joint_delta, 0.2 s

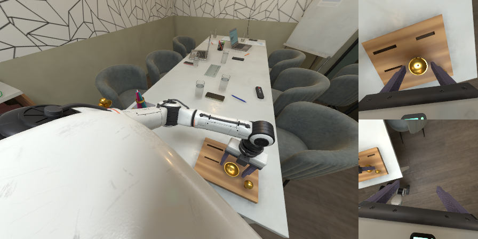R joints 113 58 -94 92 -77 105 -145, 465 -345 342, 0 0 -100, 0 -100 0, 128. L joints 57 19 -72 91 59 -95 80, 444 55 52, 0 0 -100, 24 -97 0, 86. Torso joints 378. Base. Head 48 47. Camera 123 60 596, 46 51 -73, 75 -67 0

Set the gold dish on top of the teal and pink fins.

L493497492493488510494500 B500500500
